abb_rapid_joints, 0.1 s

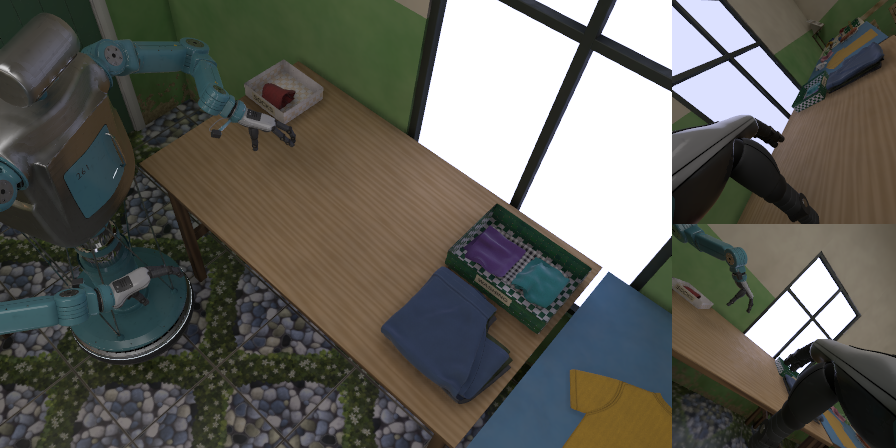R joints 23 80 -35 121 125 -16 -57, 445 -230 213, 34 42 -84, 52 65 55, 96, tips 15 -12 123, 21 106 124, 4 106 125. L joints 40 57 -40 127 16 -82 66, 519 310 212, 30 9 -95, -91 -26 -31, 96, tips 15 12 123, 21 -104 125, 4 -106 125. Torso joints 322. Base. Camera 1068 -790 1538, -17 55 -82, 94 34 3
T_ROB_R: MoveAbsJ [22.5,79.5,-35.2,121.1,124.7,-16.1,-57.2], vmax, fine, tool0;
T_ROB_R: g_MoveTo 96.0;
T_ROB_R: Set_thumb [15.1,-12.3,123.0];
T_ROB_R: Set_index [21.2,105.7,124.2];
T_ROB_R: Set_middle [4.2,106.3,125.4];
T_ROB_L: MoveAbsJ [40.2,57.2,-39.6,126.6,16.4,-82.3,65.9], vmax, fine, tool0;
T_ROB_L: g_MoveTo 96.0;
T_ROB_L: Set_thumb [14.9,12.4,122.9];
T_ROB_L: Set_index [21.1,-104.1,124.8];
T_ROB_L: Set_middle [4.3,-106.1,125.5];
Set_torso [322.4];
Set_base [0.0,0.0,0.0];

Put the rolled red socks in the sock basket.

Stop;
